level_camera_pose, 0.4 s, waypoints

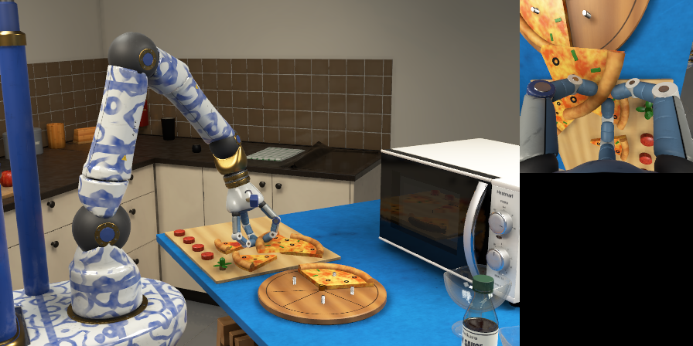R -13 496 1410, 29 95 -10, -94 30 18, 17, tips 0 -21 132, 12 9 131, -11 9 131. Base. Camera 579, 0 22 97, 100 2 0
R497624603529595490406530518017t500500500i500500500m500500500 B500500500

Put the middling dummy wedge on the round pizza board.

R506630586530594483413534537002t500509495i499492497m500491497
